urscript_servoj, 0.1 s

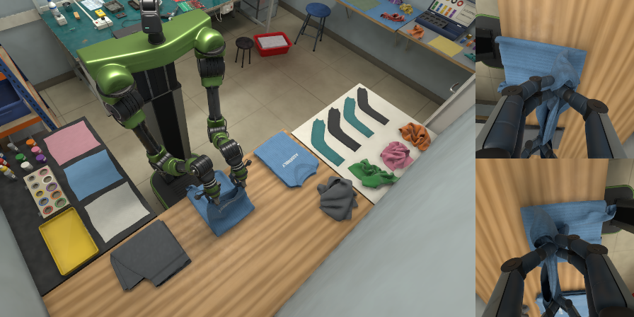R joints -18 15 122 -11 -99 -168, 527 -102 993, 0 0 -100, -100 0 0, 0, tips 0 -6 142, 12 8 144, -12 7 144. L joints -25 18 117 -19 -99 -160, 534 50 993, 0 1 -100, 100 7 0, 0, tips 0 6 142, 12 -9 145, -12 -7 144. Torso joints 603. Base. Camera 946 -387 2160, -38 38 -84, 63 77 7
servoj([-0.3061, 0.2598, 2.1348, -0.1974, -1.7192, -2.9295]) # right
rq_move(255) # right
set_thumb([0.000, -0.006, 0.142]) # right
set_index([0.012, 0.008, 0.144]) # right
set_middle([-0.012, 0.007, 0.144]) # right
servoj([-0.4343, 0.3173, 2.0459, -0.3240, -1.7215, -2.7963]) # left
rq_move(255) # left
set_thumb([0.000, 0.006, 0.142]) # left
set_index([0.012, -0.009, 0.145]) # left
set_middle([-0.012, -0.007, 0.144]) # left
set_torso([0.603])
set_base([0.000, 0.000, 0.0000])

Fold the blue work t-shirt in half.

servoj([-0.3050, 0.2614, 2.1309, -0.1964, -1.7180, -2.9299]) # right
set_thumb([0.000, 0.009, 0.134]) # right
set_index([0.012, -0.004, 0.139]) # right
set_middle([-0.012, -0.006, 0.138]) # right
servoj([-0.4331, 0.3189, 2.0419, -0.3231, -1.7198, -2.7963]) # left
set_thumb([0.000, -0.009, 0.134]) # left
set_index([0.012, 0.006, 0.138]) # left
set_middle([-0.012, 0.005, 0.138]) # left
